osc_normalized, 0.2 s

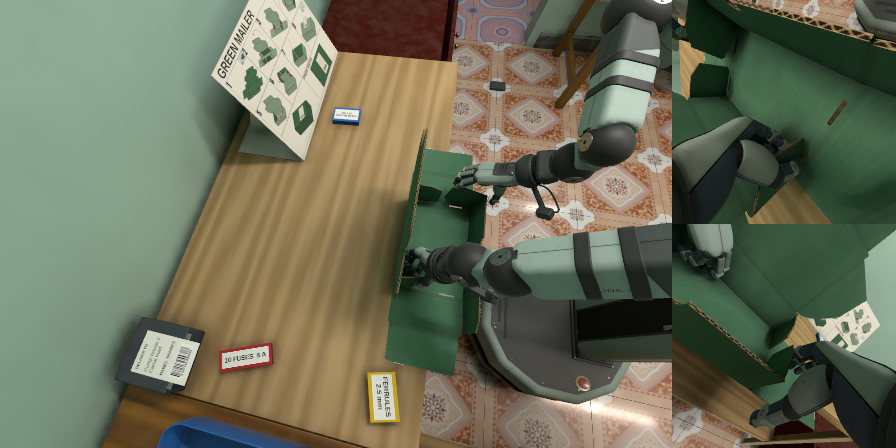R 485 -117 846, 11 0 -99, 98 -17 11, 73, tips 13 -3 105, 18 83 105, 3 82 105, -11 82 102. L 592 108 820, 35 45 -82, -13 89 44, 13, tips 14 -29 102, 17 -42 100, 2 -68 103, -11 -76 102. Base. Camera 671 290 1510, 16 -37 -92, -97 -23 -7

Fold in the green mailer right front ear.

[-0.006, 0.074, 0.071, 0.019, 0.124, -0.126, -0.81, 0.000, 0.000, 0.000, -0.005, -0.008, 0.001, 0.000, 0.000, 0.000, 0.000, 0.000, 0.000, 0.000, 0.000, 0.000, 0.000, 0.000, 0.000, 0.99, 0.000, 0.000, 0.000, 0.000, 0.000, 0.000, 0.000, 0.000, 0.000, 0.000, 0.000, 0.000, 0.000, 0.000, 0.000]
